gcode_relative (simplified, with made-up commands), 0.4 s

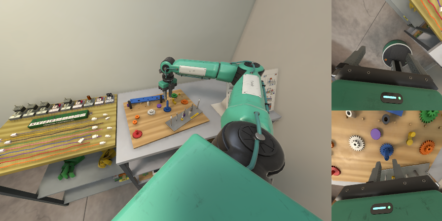R 519 -496 135, -1 0 -100, -12 -99 0, 30. L 534 299 267, 0 0 -100, 0 -100 0, 110. Base. Head -46 44. Camera 112 -60 584, 50 -51 -70, -72 -70 0

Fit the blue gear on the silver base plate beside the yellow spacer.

T1 G91 G1 X1.8 Y-0.4 Z-10.2
